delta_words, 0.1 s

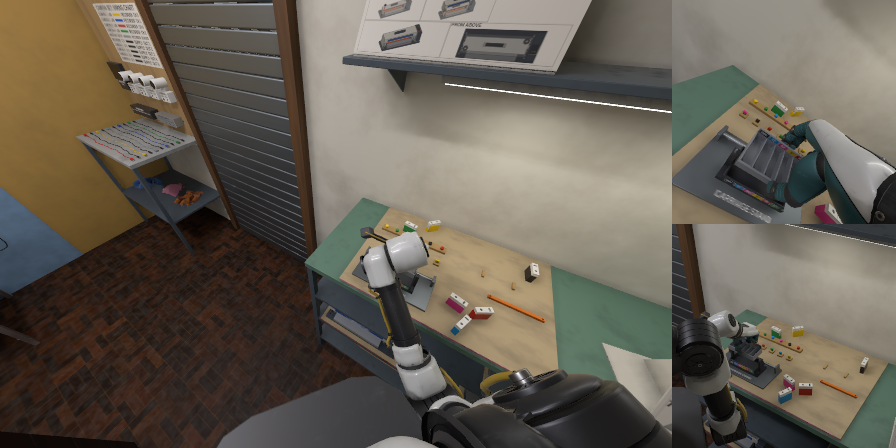R 193 540 416, 1 99 14, 53 -12 84, 49, tips 16 15 124, 24 79 125, 6 78 125, -10 43 56, -22 41 51. Base. Camera 665, 0 69 72, 100 0 0

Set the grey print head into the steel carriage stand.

R down 8 away 1 tipaway 1 tipleft 1 close 14t502530493i499485498m500485496r500499500l500500500 B500500500
